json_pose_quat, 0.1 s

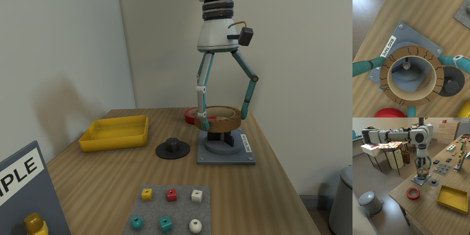R 458 -113 87, 0 0 -100, 75 66 0, 99, tips 0 -55 199, 49 29 200, -48 29 200. Base. Camera 184 258 270, 70 -62 -37, -68 -73 -8
{"arm": {"position": [0.458, -0.113, 0.087], "rotation": [0.001, -0.410, -0.912, -0.002], "gripper": 0.099, "thumb": [0.000, -0.055, 0.199], "index": [0.049, 0.029, 0.200], "middle": [-0.048, 0.029, 0.200]}, "base": [0.000, 0.000, 0.000]}

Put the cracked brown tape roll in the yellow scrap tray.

{"arm": {"position": [0.505, -0.088, 0.097], "rotation": [0.001, -0.463, -0.886, -0.002], "gripper": 0.085, "thumb": [0.000, -0.037, 0.198], "index": [0.027, 0.015, 0.198], "middle": [-0.026, 0.015, 0.197]}}
